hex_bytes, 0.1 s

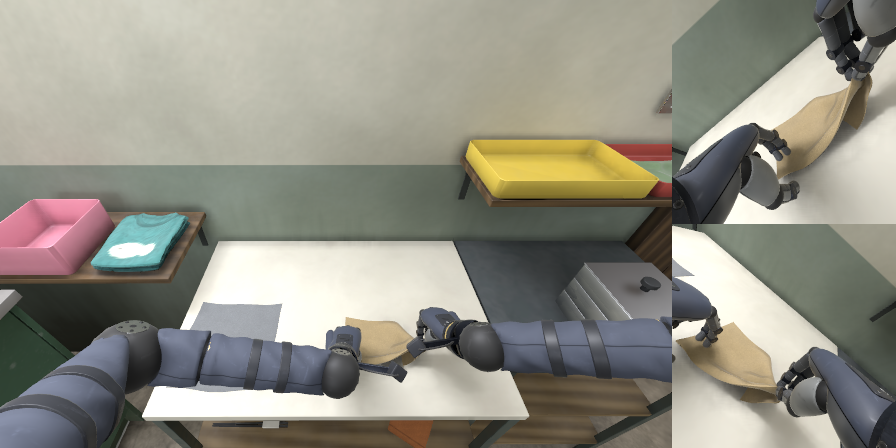R 200 644 348, -5 100 3, -10 -4 99, 0, tips 16 48 122, 18 59 126, 3 46 121, -10 43 56, -22 42 51. L 38 692 335, 5 100 7, -10 7 -99, 38, tips 15 -21 124, 24 -73 125, 6 -73 125, -10 -40 66, -21 -39 60. Base. Head 0 40. Camera 722, 0 64 77, 100 0 0

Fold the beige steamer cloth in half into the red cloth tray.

800800800800800800FFF8008008008008008008008008008008008008008008007FF8048298008008009B0800800800800800800800800800800800800800800800800800800800800
